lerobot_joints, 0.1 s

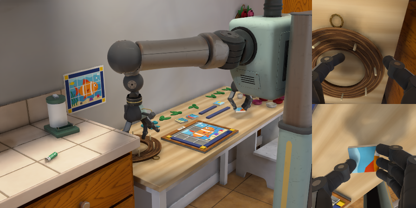R joints 97 61 -117 126 -70 -10 -81, 388 -289 789, 0 0 -100, -58 -81 0, 31, tips 0 -21 145, 23 27 146, 0 27 146, -23 27 146. L joints 107 78 -121 125 -75 -5 52, 380 385 821, 1 -1 -100, -12 99 -2, 60, tips 0 39 145, 23 -101 131, 0 -38 147, -23 -102 129. Torso joints 674. Base. Camera -686 1192 1410, 72 -62 -32, -66 -75 -3
{"right_j1.pos": 96.7, "right_j2.pos": 60.7, "right_j3.pos": -117.4, "right_j4.pos": 126.4, "right_j5.pos": -70.4, "right_j6.pos": -10.1, "right_j7.pos": -81.1, "right_grip.pos": 24, "right_thumb_x.pos": 0.0, "right_thumb_y.pos": -21.4, "right_thumb_z.pos": 144.6, "right_index_x.pos": 23.0, "right_index_y.pos": 26.9, "right_index_z.pos": 146.4, "right_middle_x.pos": 0.0, "right_middle_y.pos": 26.9, "right_middle_z.pos": 146.1, "right_ring_x.pos": -23.0, "right_ring_y.pos": 26.8, "right_ring_z.pos": 146.4, "left_j1.pos": 106.7, "left_j2.pos": 77.9, "left_j3.pos": -120.7, "left_j4.pos": 124.7, "left_j5.pos": -75.1, "left_j6.pos": -5.1, "left_j7.pos": 51.9, "left_grip.pos": 48, "left_thumb_x.pos": 0.0, "left_thumb_y.pos": 39.5, "left_thumb_z.pos": 145.3, "left_index_x.pos": 23.0, "left_index_y.pos": -100.7, "left_index_z.pos": 130.9, "left_middle_x.pos": 0.0, "left_middle_y.pos": -38.2, "left_middle_z.pos": 146.6, "left_ring_x.pos": -23.0, "left_ring_y.pos": -102.1, "left_ring_z.pos": 129.2, "t1.pos": 674.4, "forward.pos": 0.0, "left.pos": 0.0, "turn_left.pos": 0.0}

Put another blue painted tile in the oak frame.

{"right_j1.pos": 93.8, "right_j2.pos": 49.3, "right_j3.pos": -113.7, "right_j4.pos": 125.6, "right_j5.pos": -70.9, "right_j6.pos": -10.3, "right_j7.pos": -59.2, "right_grip.pos": 12, "right_thumb_x.pos": 0.0, "right_thumb_y.pos": -9.9, "right_thumb_z.pos": 140.8, "right_index_x.pos": 23.0, "right_index_y.pos": 21.4, "right_index_z.pos": 145.1, "right_middle_x.pos": 0.0, "right_middle_y.pos": 23.1, "right_middle_z.pos": 145.4, "right_ring_x.pos": -23.0, "right_ring_y.pos": 21.3, "right_ring_z.pos": 145.2, "left_j1.pos": 106.6, "left_j2.pos": 77.9, "left_j3.pos": -120.8, "left_j4.pos": 124.7, "left_j5.pos": -74.9, "left_j6.pos": -5.3, "left_j7.pos": 51.7, "left_grip.pos": 47, "left_thumb_x.pos": 0.0, "left_thumb_y.pos": 40.1, "left_thumb_z.pos": 145.4, "left_index_x.pos": 23.0, "left_index_y.pos": -103.4, "left_index_z.pos": 128.3, "left_middle_x.pos": 0.0, "left_middle_y.pos": -37.8, "left_middle_z.pos": 146.6, "left_ring_x.pos": -23.0, "left_ring_y.pos": -102.2, "left_ring_z.pos": 129.1, "t1.pos": 675.5, "forward.pos": -0.1, "left.pos": 0.0, "turn_left.pos": 0.0}
